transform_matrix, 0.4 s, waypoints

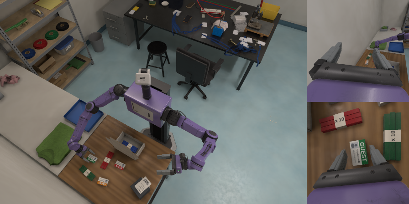R 586 -278 46, -4 57 -82, 100 8 0, 69. L 467 359 638, 52 -85 -9, -80 -46 -38, 94. Base. Camera 738 538 1800, -44 -31 -84, -53 85 -4
right matrix: -0.066 0.997 -0.041 0.586 0.820 0.078 0.567 -0.278 0.569 0.004 -0.822 0.046; gripper: 0.069
left matrix: -0.284 -0.804 0.522 0.467 -0.268 -0.456 -0.849 0.359 0.921 -0.381 -0.086 0.638; gripper: 0.094
base: 0.000 0.000 0.000

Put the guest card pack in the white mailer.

right matrix: -0.065 0.997 -0.042 0.585 0.820 0.077 0.567 -0.277 0.569 0.003 -0.822 0.017; gripper: 0.070
left matrix: -0.284 -0.804 0.522 0.467 -0.267 -0.457 -0.848 0.359 0.921 -0.380 -0.086 0.638
base: 0.000 0.000 0.001
